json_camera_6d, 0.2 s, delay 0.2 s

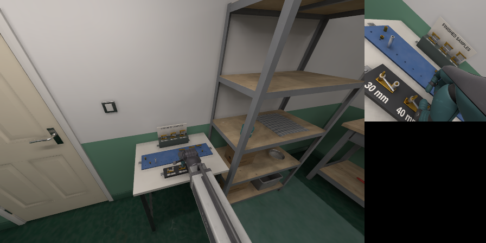R -4 300 870, 1 84 54, -30 -51 80, 3, tips 18 32 104, 18 64 105, 7 35 81, -9 31 77, -18 32 68. Base. Camera 783, 0 -85 -53
{"arm": {"position": [-0.004, 0.300, 0.870], "rotation": [-0.954, 0.168, -0.250, -0.301, -0.513, 0.804], "gripper": 0.003, "thumb": [0.018, 0.032, 0.104], "index": [0.018, 0.064, 0.105], "middle": [0.007, 0.035, 0.081], "ring": [-0.009, 0.031, 0.077], "little": [-0.018, 0.032, 0.068]}, "base": [0.000, 0.000, 0.000]}

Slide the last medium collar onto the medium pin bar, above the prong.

{"arm": {"position": [0.065, 0.259, 0.920], "rotation": [-0.948, 0.176, -0.264, -0.317, -0.507, 0.802], "gripper": 0.003, "thumb": [0.018, 0.032, 0.104], "index": [0.018, 0.064, 0.105], "middle": [0.007, 0.036, 0.086], "ring": [-0.009, 0.031, 0.078], "little": [-0.018, 0.032, 0.070]}, "base": [0.000, 0.000, 0.000]}
